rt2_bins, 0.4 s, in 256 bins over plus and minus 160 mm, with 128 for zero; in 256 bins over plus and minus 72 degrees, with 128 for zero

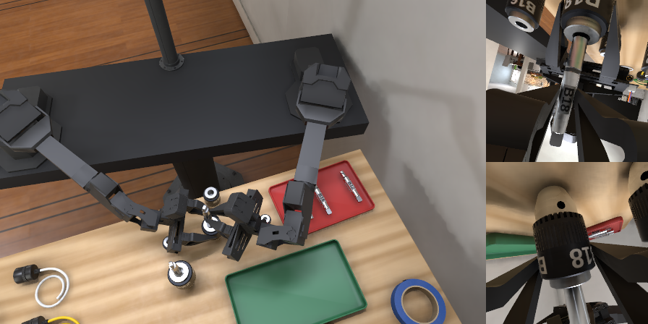R 457 87 68, 17 87 -46, -98 19 0, 49. L 461 88 151, -47 -80 -36, 86 -51 -1, 16. Camera 737 149 865, -49 4 -87, 15 99 -4

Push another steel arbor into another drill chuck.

0 128 128 128 128 128 128 83 129 129 122 127 128 128 210
